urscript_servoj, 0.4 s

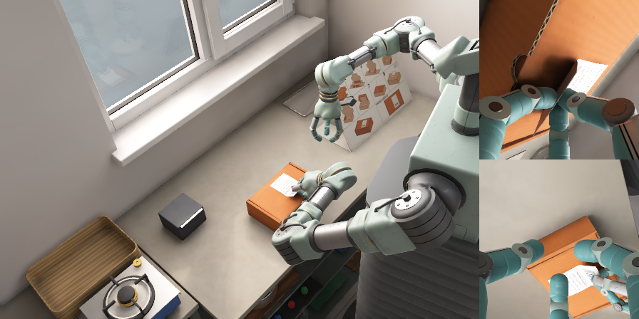R joints 86 52 -98 109 114 -87 -27, 460 -240 203, -1 14 -99, -34 93 13, 31, tips 0 -24 147, 20 12 146, -20 11 146. L joints 51 10 -94 105 38 -104 -1, 482 -67 97, 69 -15 -71, 53 77 35, 1, tips 0 7 146, 9 -5 145, -7 -4 145. Torso joints 449. Base. Camera -32 846 1291, 45 -55 -70, -84 -53 -13
servoj([1.4985, 0.9094, -1.7155, 1.9058, 1.9885, -1.5259, -0.4781]) # right
rq_move(200) # right
set_thumb([0.000, -0.024, 0.147]) # right
set_index([0.020, 0.012, 0.146]) # right
set_middle([-0.020, 0.011, 0.146]) # right
servoj([0.8988, 0.1690, -1.6456, 1.8312, 0.6658, -1.8158, -0.0184]) # left
rq_move(254) # left
set_thumb([0.000, 0.007, 0.146]) # left
set_index([0.009, -0.005, 0.145]) # left
set_middle([-0.007, -0.004, 0.145]) # left
set_torso([0.449])
set_base([0.000, 0.000, 0.0000])

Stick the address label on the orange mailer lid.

set_thumb([0.000, -0.023, 0.147]) # right
set_middle([-0.020, 0.012, 0.146]) # right
servoj([0.9393, 0.1557, -1.5900, 1.8034, 0.8545, -1.8257, -0.0760]) # left
rq_move(251) # left
set_thumb([0.000, 0.008, 0.146]) # left
set_index([0.011, -0.006, 0.145]) # left
set_middle([-0.008, -0.004, 0.145]) # left
set_base([0.000, 0.000, -0.0001])
